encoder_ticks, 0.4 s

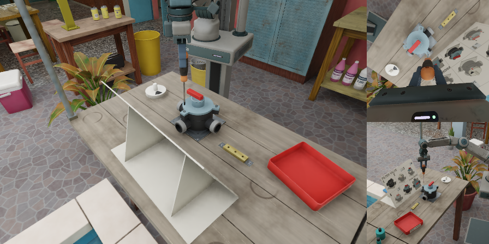R joints -5 57 52 44 -41 91 -88, 679 253 292, 0 0 -100, 81 59 0, 30. Torso joints 593. Camera 1201 612 581, -63 -44 -65, -55 83 -3
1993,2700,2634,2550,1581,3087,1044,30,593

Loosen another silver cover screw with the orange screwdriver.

1968,2671,2536,2560,1663,3062,1673,20,593
